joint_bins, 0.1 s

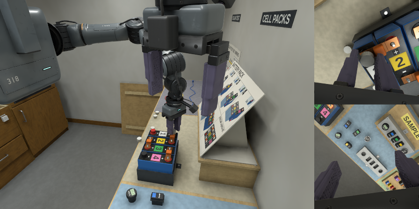R joints 134 12 -139 62 -77 56 -110, 603 -217 453, 2 6 -100, 85 -53 -1, 94. L joints 96 19 -116 78 -68 11 -70, 560 142 131, 0 0 -100, -62 -78 0, 30. Torso joints 775. Base. Camera 621 -468 563, -19 87 -45, 98 20 -2

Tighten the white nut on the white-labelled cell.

128 128 128 128 128 128 128 255 123 130 137 126 122 123 171 83 128 128 128 128
